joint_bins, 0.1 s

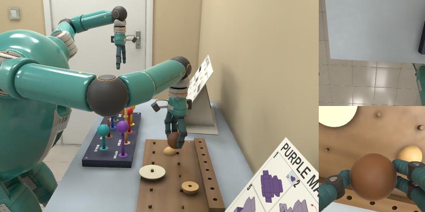R joints 98 53 -65 92 88 -93 -48, 539 -134 88, 1 0 -100, -32 95 0, 46, tips 0 -31 145, 12 31 147, -12 32 146. L joints 133 132 -93 126 -72 104 -67, 283 460 216, 0 0 -100, 0 -100 0, 126, tips 0 75 145, 12 -74 147, -12 -74 147. Torso joints 418. Base. Camera 482 -1042 508, 0 95 -32, 100 1 3

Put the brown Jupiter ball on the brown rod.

132 127 131 139 133 124 145 63 128 128 128 128 128 128 128 128 128 128 128 127 128 128 127 128 255 128 128 128 128 128 128 128 128 128 129 128 128 128
